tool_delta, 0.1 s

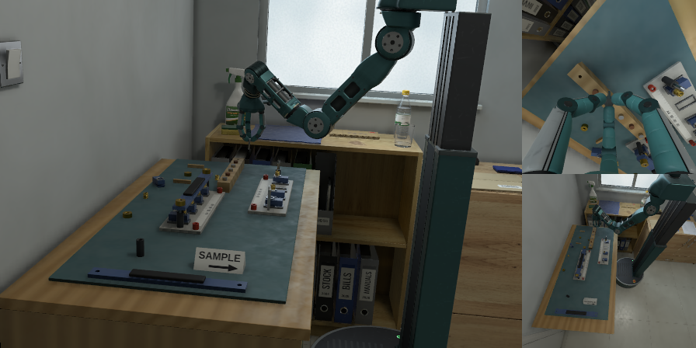R -21 418 1942, 0 100 1, 21 1 -98, 10, tips 0 -14 152, 12 7 152, -12 7 152. Base. Camera 1409, 1 27 96, 100 -5 0

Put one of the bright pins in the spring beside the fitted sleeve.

R518545492499500482490t500507497i491496495m509496495 B500500500
